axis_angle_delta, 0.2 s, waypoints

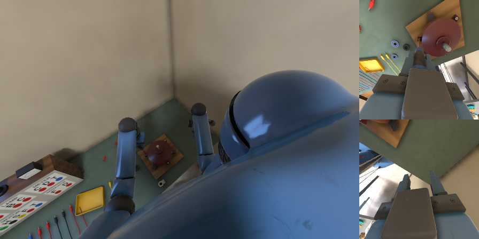R 352 -380 201, 0 0 -100, 75 -66 0, 52. L 478 -62 216, 0 0 -100, -62 -79 0, 30. Base. Camera 86 -45 951, 44 -35 -83, -62 -78 0

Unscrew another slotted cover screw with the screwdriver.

right position: 0.0 0.0 0.0
left position: 0.0 -0.1 -0.1; rotation: -0.01 0.01 1.00 30.0; gripper: 2.0
base: 0.0 0.0 0.0
